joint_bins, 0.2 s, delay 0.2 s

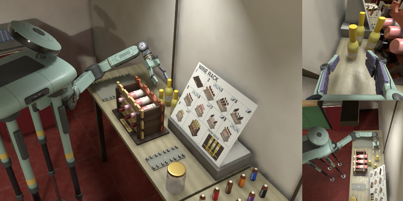R joints -27 83 61 72 59 85 56, 788 -245 152, -21 -79 -57, -97 25 0, 73. Torso joints 607. Base. Camera -532 -1263 1238, 61 51 -60, 65 -76 1

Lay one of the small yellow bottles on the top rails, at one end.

130 126 131 131 131 124 126 156 128 128 128 128
